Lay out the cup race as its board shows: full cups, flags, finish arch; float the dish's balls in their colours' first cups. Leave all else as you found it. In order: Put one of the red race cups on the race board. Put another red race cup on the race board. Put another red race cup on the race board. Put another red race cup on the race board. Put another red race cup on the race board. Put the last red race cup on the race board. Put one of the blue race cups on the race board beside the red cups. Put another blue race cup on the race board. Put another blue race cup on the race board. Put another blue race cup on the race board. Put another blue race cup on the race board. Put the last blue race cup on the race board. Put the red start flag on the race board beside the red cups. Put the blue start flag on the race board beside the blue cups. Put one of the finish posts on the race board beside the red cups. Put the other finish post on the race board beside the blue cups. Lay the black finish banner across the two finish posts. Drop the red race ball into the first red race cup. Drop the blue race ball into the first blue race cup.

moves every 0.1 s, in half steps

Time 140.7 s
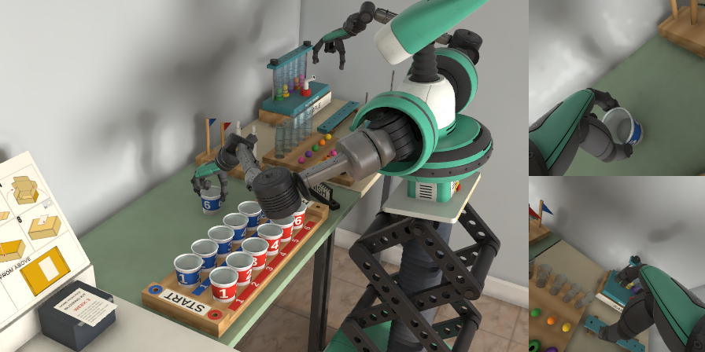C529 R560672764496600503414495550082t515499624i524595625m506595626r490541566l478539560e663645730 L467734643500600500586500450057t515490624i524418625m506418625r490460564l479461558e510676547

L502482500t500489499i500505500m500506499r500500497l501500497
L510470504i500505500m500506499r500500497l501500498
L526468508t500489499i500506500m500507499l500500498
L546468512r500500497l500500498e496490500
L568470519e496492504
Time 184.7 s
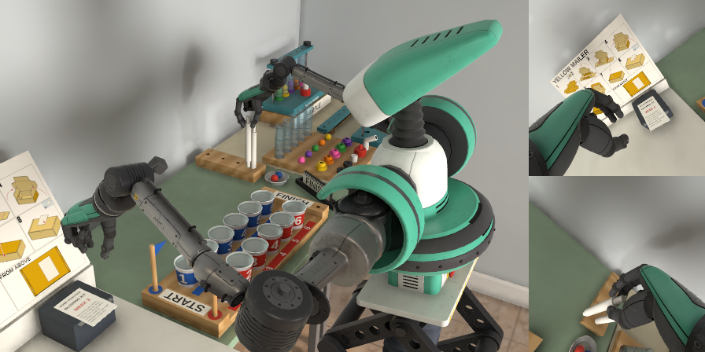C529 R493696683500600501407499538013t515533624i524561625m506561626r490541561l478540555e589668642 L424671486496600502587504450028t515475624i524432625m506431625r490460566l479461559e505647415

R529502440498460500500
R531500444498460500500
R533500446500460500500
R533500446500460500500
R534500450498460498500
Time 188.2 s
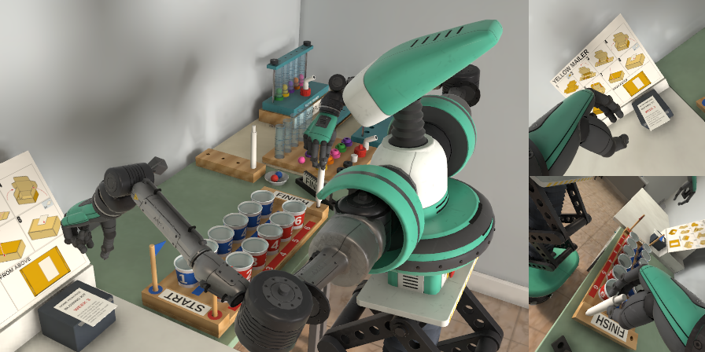C529 R545701634500600501450500414013t515533624i524561625m506561624r490541561l478540555e634643637 L424671486496600502587504450028t515475624i524432625m506431625r490460566l479461559e505647415

R500482500
hold
hold
hold
R500506498
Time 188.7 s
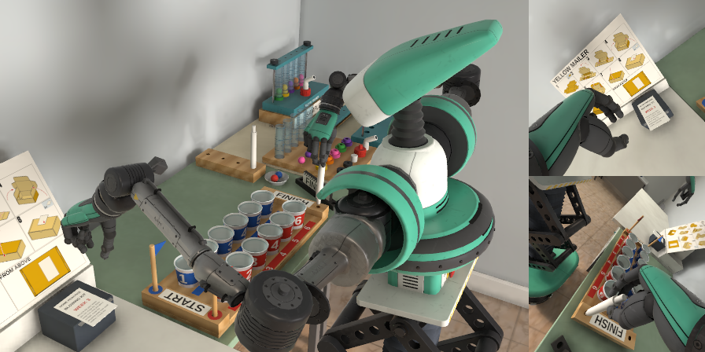C529 R545700634500600501450500414013t515533624i524561625m506561624r490541561l478540555e634642637 L424671486496600502587504450028t515475624i524432625m506431625r490460566l479461559e505647415

R500512498
R500516498
R500518498
R500512498
R500504500
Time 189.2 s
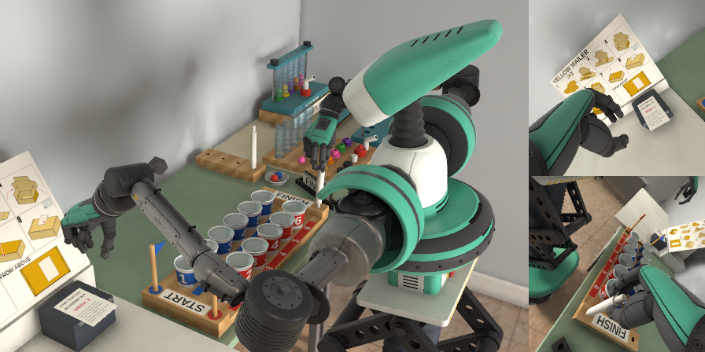C529 R545703633500600500450500413013t515533624i524561625m506561624r490541561l478540555e634643637 L424671486496600502587504450028t515475624i524432625m506431625r490460566l479461559e505647415

hold
hold
R498506506496500500500
R496514512492500498500t501505499i499499500m500498500
R496520510
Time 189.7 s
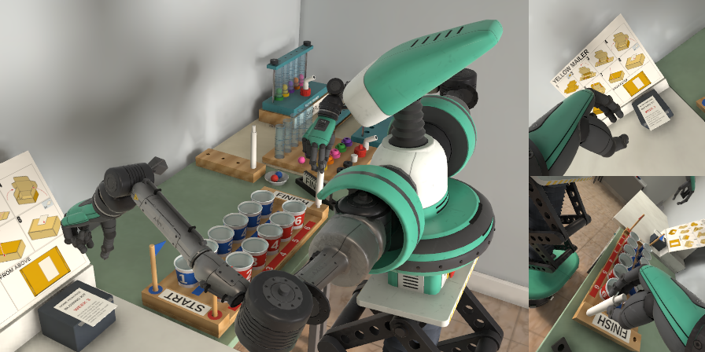C529 R545705635501600497450498414013t516533624i524562625m506561625r490541561l478540555e633646638 L424671486496600502587504450028t515475624i524432625m506431625r490460566l479461559e505647415

R498520504
R500514498
hold
hold
hold
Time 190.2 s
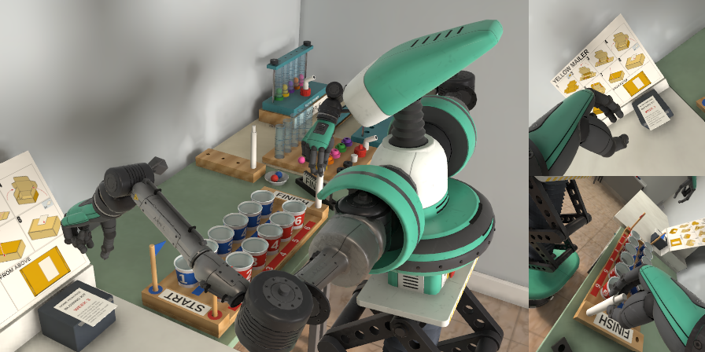C529 R545708634501600497450498414013t516534624i523562625m506561625r490541561l478540555e632647639 L424671486496600502587505450028t515475624i524432625m506431625r490460566l479461559e505647415

Rt499503499
Rt500501500i500499500m500499500
Rt500499500i500501500m500501500
Rt500499500i500502500m500502500
Rt500498500i500503500m500502500
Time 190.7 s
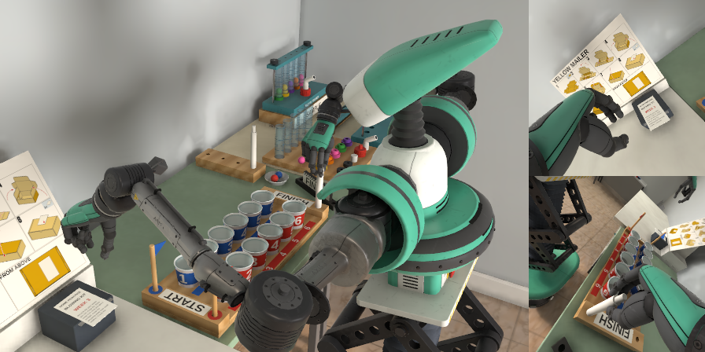C529 R545708635501600497450498414016t516532624i523563625m506562625r490541561l478540555e632647638 L424671486496600502587504450028t515475624i524432625m506431625r490460566l479461559e505647415

Rt500498500i500503500m500503500
Rt500494500i500505500m500506500r500500501l500500501
Rt500492500i500506500m500508500r500500502l500500502
Rt499493500r500499503l501499503
Rr500499503l501499503
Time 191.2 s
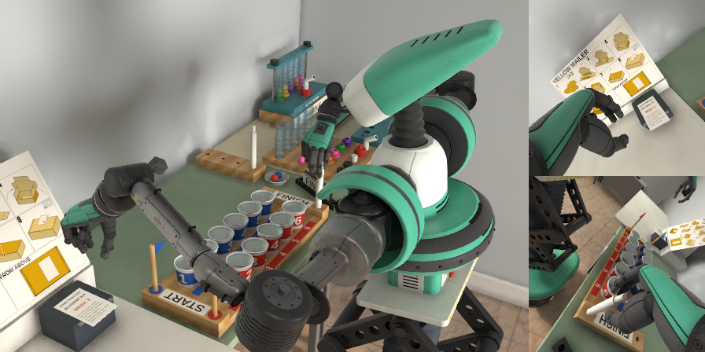C529 R545708635501600497450498414032t515524624i524570625m506571625r490541563l479540558e632647639 L424671486496600502587504450028t515475624i524432625m506431625r490460566l479461559e505647415

Ri500501500r500499503
hold
R500494500l500500501
R500474500
R500452502
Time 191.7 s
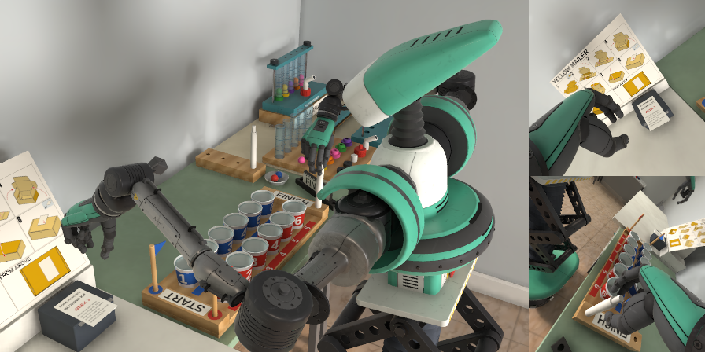C529 R545704635501600497450498414033t515523624i524571625m506571625r490540566l479539560e633647638 L424671486496600502587504450028t515475624i524432625m506431625r490460566l479461559e505647415

R500444502
R494448506500504500500
R472462520500516500500
R450474538500526500500
R438486545500532498500
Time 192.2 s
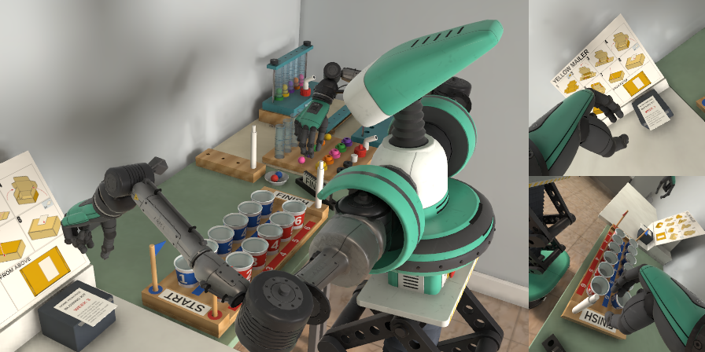C529 R537694640501600497439498421033t515523624i524571625m506571625r490540566l479539560e629652640 L424671486496600502587505450028t515475624i524432625m506431625r490460566l479461559e505647415

R434492547500536500500
R438496543500538500500
R444498541502538500500
R450500542502538500500
R456500544502538500500
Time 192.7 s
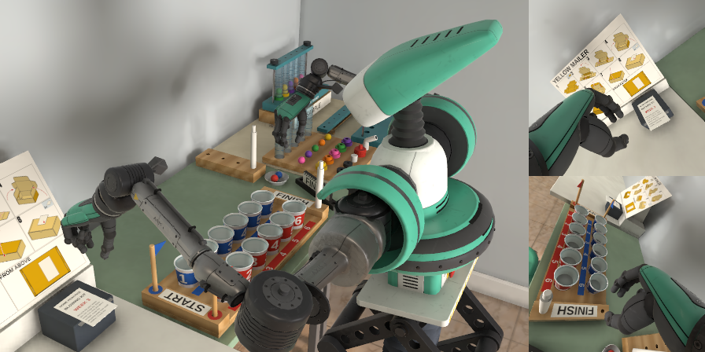C529 R522693651501600496416499446033t515523624i524571625m506571625r490540566l479539560e617665642 L424671486496600502587504450028t515475624i524432625m506431625r490460566l479461559e505647415

R460500546502538500500
R462500548502540500500
R464500548502540500500
R466500550504538500500
R468500550504538500500
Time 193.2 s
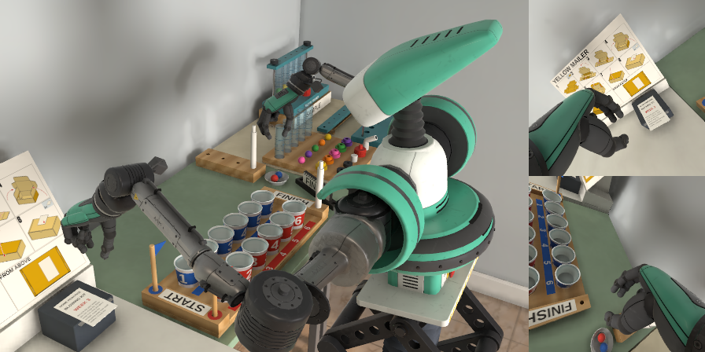C529 R513693664501600498403500478033t515523624i524571625m506571625r490540566l479539560e610668643 L424671486496600502587504450028t515475624i524432625m506431625r490460566l479461559e505647415

R470500552502538502500
R471500554502538502500
R471500556502538500500
R471500560502538500500
R469500564502538500500
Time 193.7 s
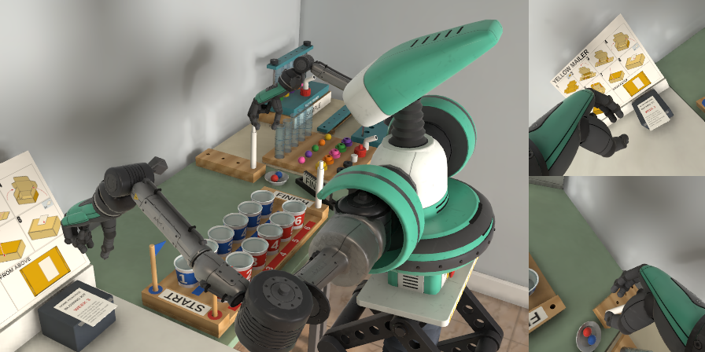C529 R505694679500600498401500512033t515523624i524571625m506571625r490540566l479539560e602669643 L424671486496600502587504450028t515475624i524432625m506431625r490460566l479461559e505647415

R469498572502538500500
R469500576502538500500
R471500572502532500500
R477500562502522500500
R488500538502512500500
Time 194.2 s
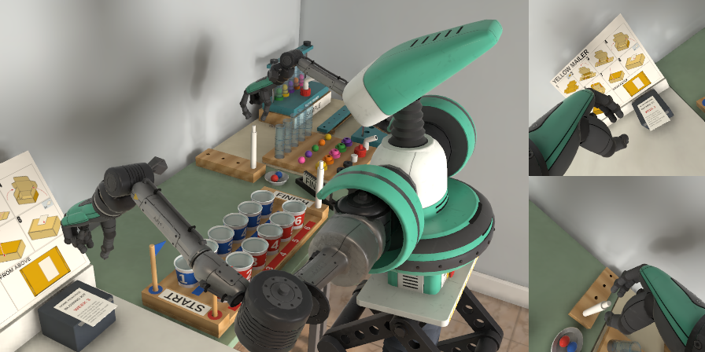C529 R498694697500600498408501539033t515523624i524571625m506571625r490540566l479539560e587667642 L424671486496600502587504450028t515475624i524432625m506431625r490460566l479461559e505647415

R496500514
hold
R502498500502500500500
R500502500
R496518502
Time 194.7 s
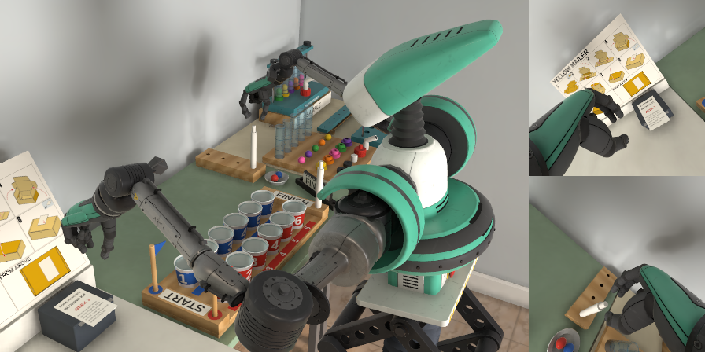C529 R497694697500600500408500539033t515523624i524571625m506571625r490540566l479539560e586666642 L424671486496600502587504450028t515475624i524432625m506431625r490460566l479461559e505647415

R492536502502500500500
R494552502e506514498
R498560500
R502552502
R500536500
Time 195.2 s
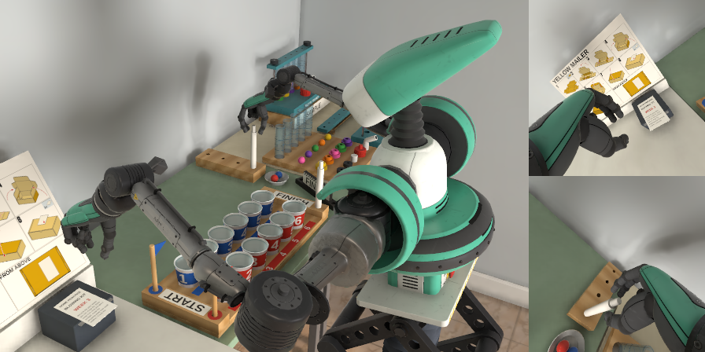C529 R497707698500600500408500540033t515523624i524571625m506571625r490540566l479539560e587670641 L424671486496600502587504450028t515475624i524432625m506431625r490460566l479461559e505647415

R500518500
hold
hold
hold
Rt500505500i500494500m500494500
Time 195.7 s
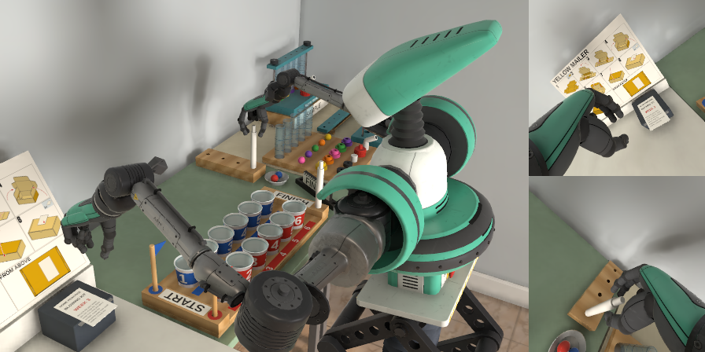C529 R497709698500600501408500539033t515523624i524571625m506571625r490540566l479539560e587671641 L424671486496600502587504450028t515475624i524432625m506431625r490460566l479461559e505647415

R500500498t500511500i500489500m500489500
Rt500511500i500488500m500488500
Rt500501500i500499500m500499500
Rt500503499i500498499m500499499r500500498l500500498
Rr500500497
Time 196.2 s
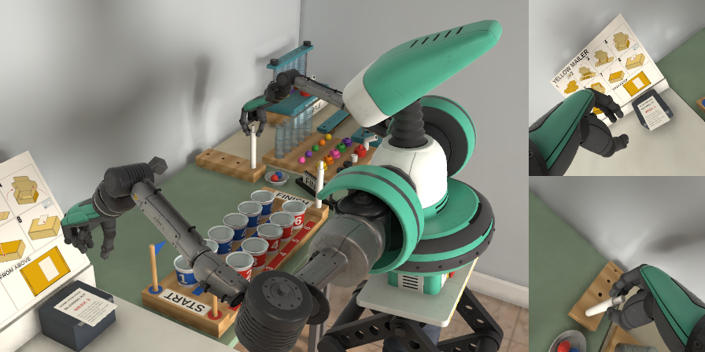C529 R497709697500600501408500539015t515532624i524561625m506562625r490540565l479539559e587671641 L424671486496600502587504450028t515475624i524432625m506431625r490460566l479461559e505647415

Rt500505499i500497499m500496499r500500497l501500497
R502496500r500500497
R502478500r500501498l500501498
R502458498m500498500
R504448488r500501499
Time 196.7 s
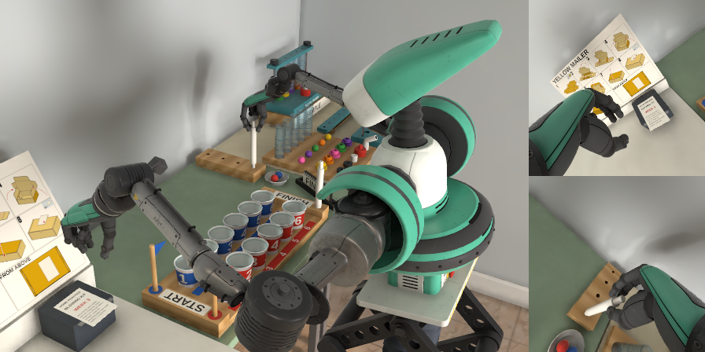C529 R497703697500600501408500540013t515532624i524561625m506561625r490541561l478540556e587670641 L424671486496600502587504450028t515475624i524432625m506431625r490460566l479461559e505647415

R506448474
R515458446
R525472416500502500500
R531486394
R533494388e576492503
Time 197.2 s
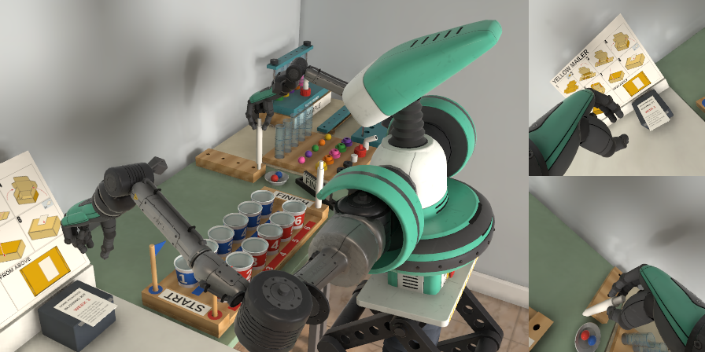C529 R502696678500600501409499540013t515532624i524561625m506561626r490541561l478540555e600669643 L424671486496600502587504450028t515475624i524432625m506431625r490460566l479461559e505647415

R533500386e570484501
R529506392
R523514412
R517518440
R508514470
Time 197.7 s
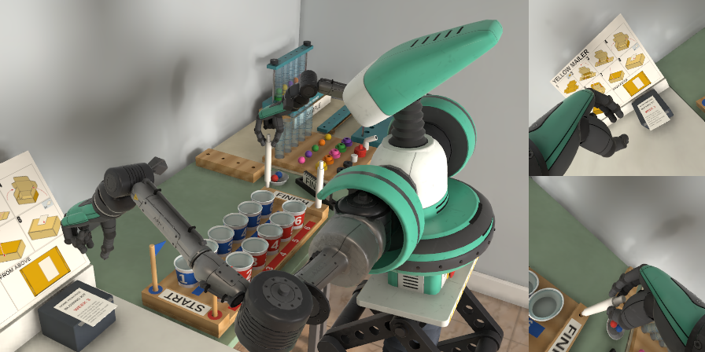C529 R508698656500600501409499540013t515532624i524561625m506561626r490541561l478540555e614666643 L424671486496600502587504450028t515475624i524432625m506431625r490460566l479461559e505647415

R502506490
R500500498
hold
R500500500
R500506504
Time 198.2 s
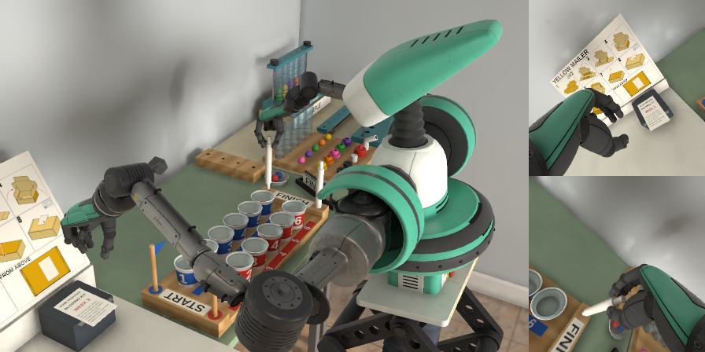C529 R508699656500600500409500540013t515532624i524561625m506561626r490541561l478540555e614666642 L424671486496600502587504450028t515475624i524432625m506431625r490460566l479461559e505647415

R500514506
R500520504
R500520502
R502512500
hold
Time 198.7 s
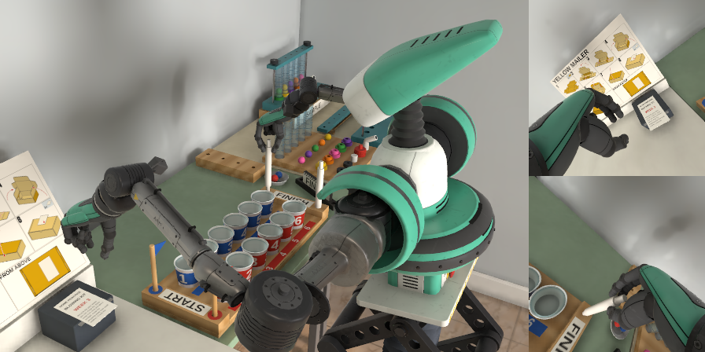C529 R508703656500600500408500540013t515532624i524561625m506560625r490541561l478540555e615667642 L424671486496600502587504450028t515475624i524432625m506431625r490460566l479461559e505647415

hold
hold
R500490500t502504499i499498500m500498498
R500480500
R500482500
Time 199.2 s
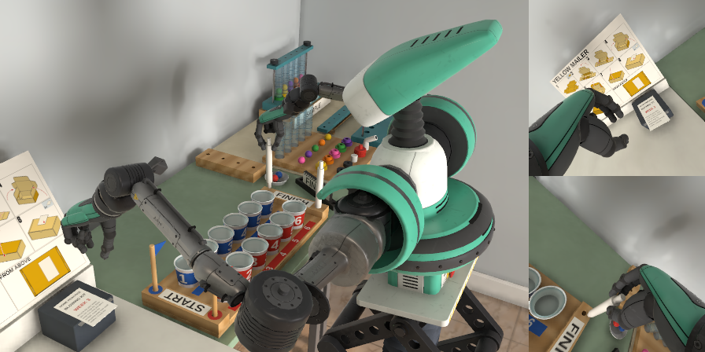C529 R508700656500600500409500540013t516532624i524561625m506560624r490541561l478540555e614666642 L424671486496600502587504450028t515475624i524432625m506431625r490460566l479461559e505647415

R500492500
hold
hold
R502500496494500506500t499503499m500499500
R504500494490500510500
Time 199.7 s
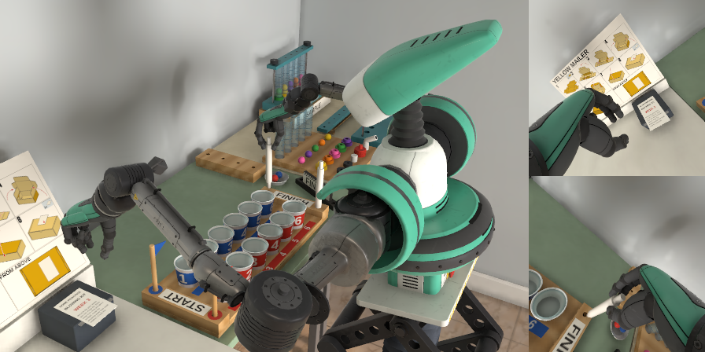C529 R508700656497600498409499540013t516532624i523561625m506560625r490541561l478540555e615666642 L424671486496600502587504450028t515475624i524432625m506431625r490460566l479461559e505647415

R504500496
R500500498
hold
R500500500
hold
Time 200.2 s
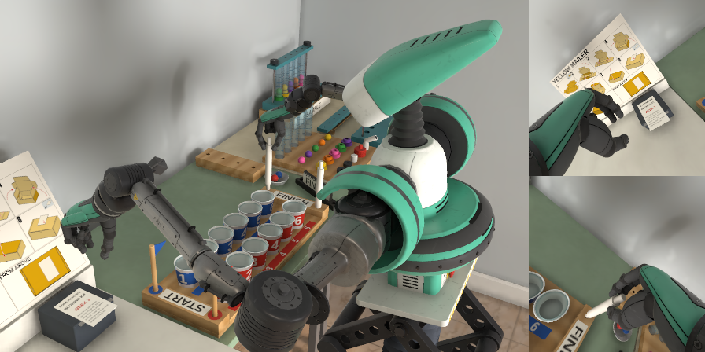C529 R508700655496600496409498541013t515532624i523561625m506560625r490541561l478540555e617665642 L424671486496600502587504450028t515475624i524432625m506431625r490460566l479461559e505647415

hold
R500502502
R500508504
R498514504
R500516502
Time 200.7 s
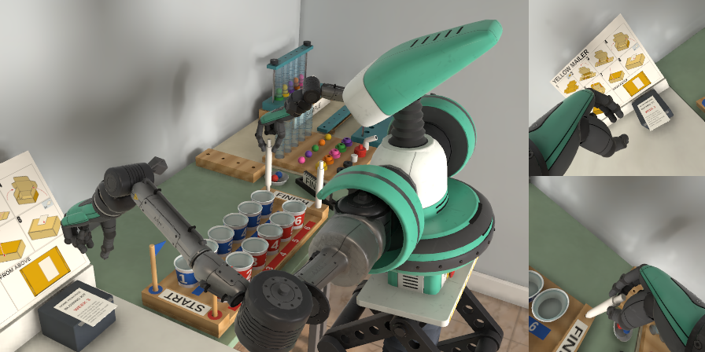C529 R508702656496600496409498540013t515532624i523561625m506560625r490541561l478540555e617666642 L424671486496600502587504450028t515475624i524432625m506431625r490460566l479461559e505647415

R500512500
hold
hold
hold
R502506496502500500500
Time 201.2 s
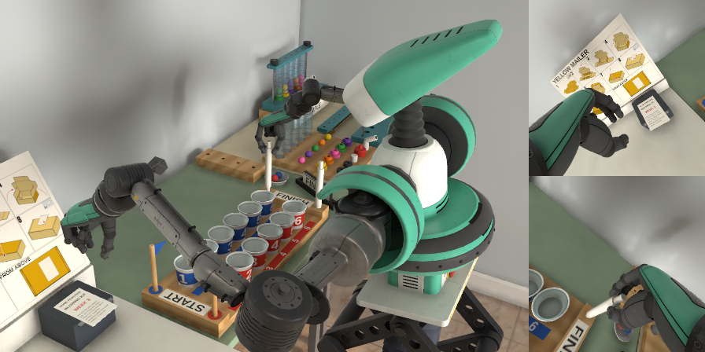C529 R508704656496600496409498541013t515532624i523561625m506560625r490541561l478540555e617666642 L424671486496600502587504450028t515475624i524432625m506431625r490460566l479461559e505647415

R502512492504500502500
R502518494504500502500
R500520498
R500516500
R500506500
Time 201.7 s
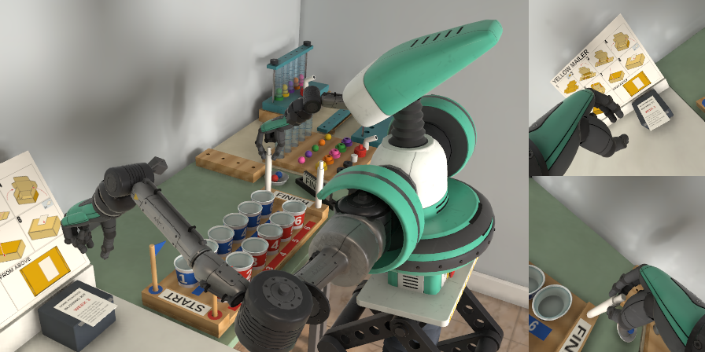C529 R509708655495600498409496540013t515532624i523561625m506560625r490541561l478540555e618666642 L424671486496600502587504450028t515475624i524432625m506431625r490460566l479461559e505647415

hold
hold
Rt500502500i500499500m500499500
Rt500501500i500499500m500499500
Rt500499500i500501500m500501500
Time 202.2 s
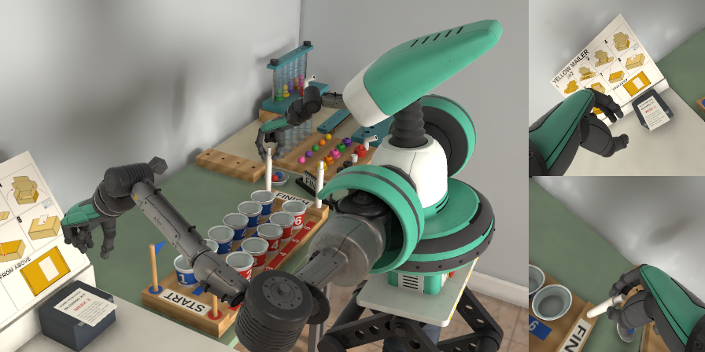C529 R509708655495600498409496540014t515532624i524561626m506560625r490541561l478540555e618666641 L424671486496600502587504450028t515475624i524432625m506431625r490460566l479461559e505647415

Rt500498500i500502500m500502500
Rt500497500i500503500m500503500
Rt500497500i500503500m500503500
Rt500492500i500508500m500509500r500500502l500500502
Rt500494500
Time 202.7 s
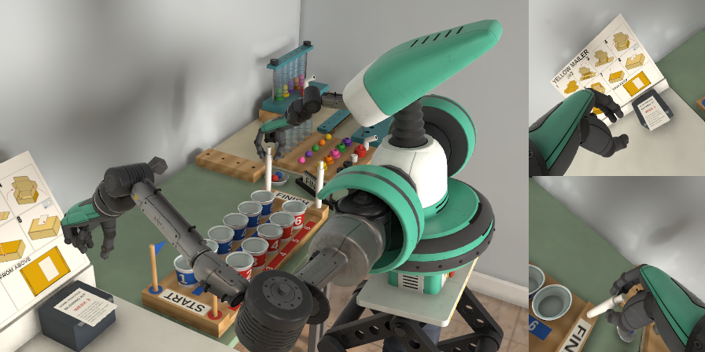C529 R509708655495600498409496540027t515525624i524568626m506567625r490541562l478540556e618666641 L424671486496600502587504450028t515475624i524432625m506431625r490460566l479461559e505647415

Rt500495500
Rr500500502l500500502
hold
Rr500500502
R500486500l501499501
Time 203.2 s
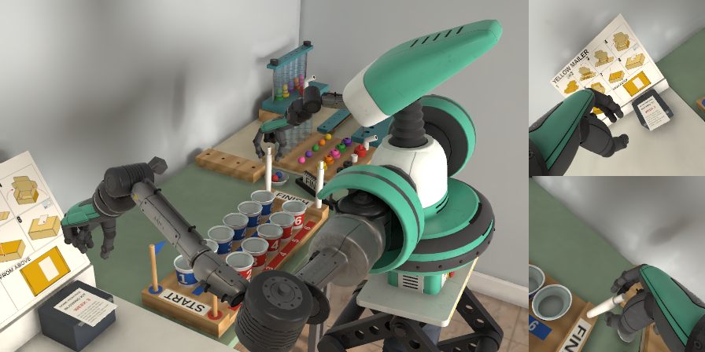C529 R509708655495600498409496540033t515522624i524571626m506571625r490541565l478540559e618666641 L424671486496600502587504450028t515475624i524432625m506431625r490460566l479461559e505647415

R500462500r500499501
R500446500500498500500r500499501
R502446502
R506464516500494500500
R514492536500486498500
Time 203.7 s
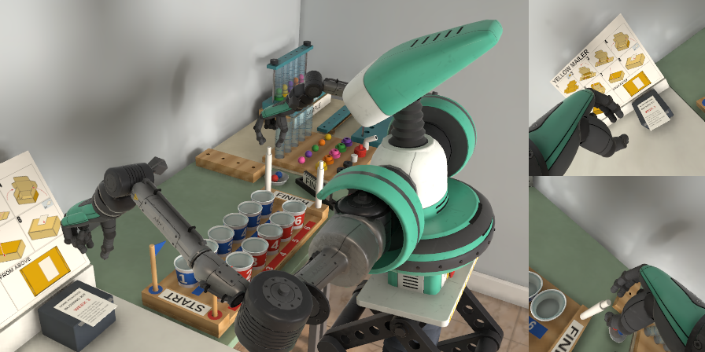C529 R509697657495600498407496537034t515522624i524571626m506571625r490540566l479539560e618664642 L424671486496600502587504450028t515475624i524432625m506431625r490460566l479461559e505647415

R521516556502478498500
R525534568502470498500
R529540568502464498500
R529542562502462500500
R533540552502462500500
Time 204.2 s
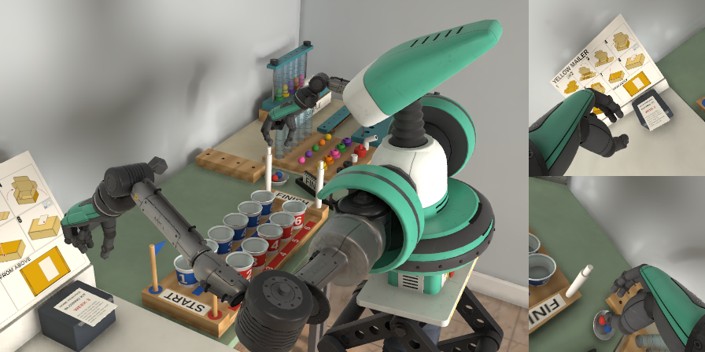C529 R517706674497600498400497509034t515522624i524571626m506571625r490540566l479539560e619664642 L424671486496600502587504450028t515475624i524432625m506431625r490460566l479461559e505647415

R540542540502462498500
R546542526502462498500
R552542512502462498500
R558540501504464498500
R560538487502464498500
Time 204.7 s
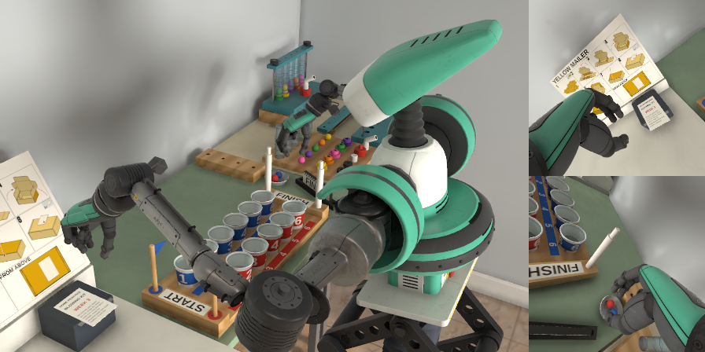C529 R530717678499600499403499475034t515522624i524571626m506571625r490540566l479539560e621666641 L424671486496600502587504450028t515475624i524432625m506431625r490460566l479461559e505647415

R562538473502462498500e532470496
R566538461502462498500
R566534459502466498500
R558530463500474498500
R540520474500484498500
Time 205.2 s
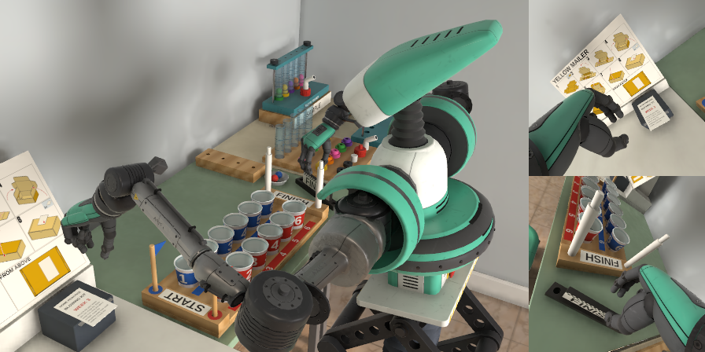C529 R547726669500600501414500449034t515522624i524571626m506571625r490540566l479539560e630655639 L424671486496600502587504450028t515475624i524432625m506431625r490460566l479461559e505647415

R518510486
hold
R500500500498500500500
hold
hold
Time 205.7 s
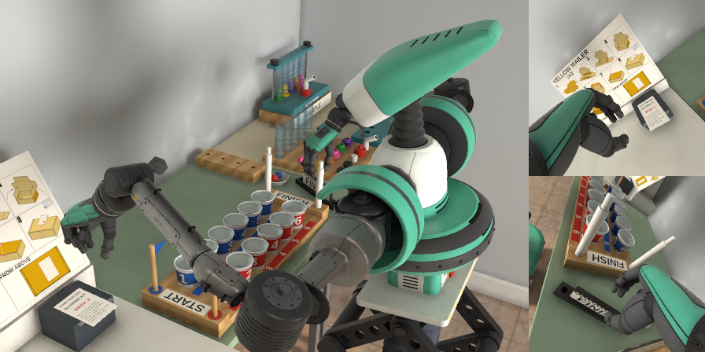C529 R548726668500600500415500447034t515522624i524571626m506571625r490540566l479539560e631653639 L424671486496600502587504450028t515475624i524432625m506431625r490460566l479461559e505647415

R500514502500502500500
R500530502
R502544502500502502500
R500548500
R500540500
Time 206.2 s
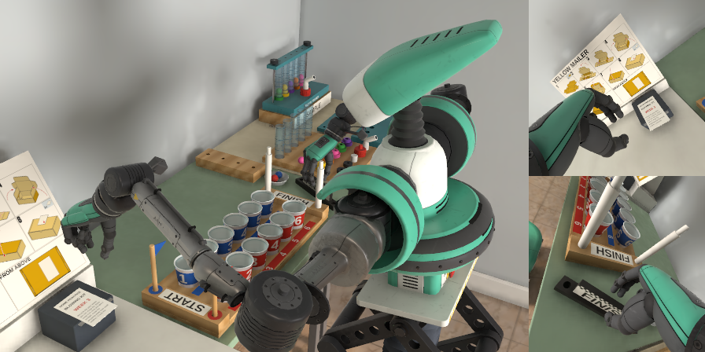C529 R548736668499600500414499448034t515522624i524571626m506571625r490540566l479539560e630657639 L424671486496600502587504450028t515475624i524432625m506431625r490460566l479461559e505647415

R500526500
R500510500
hold
hold
Rt500503500i500496500m500498500
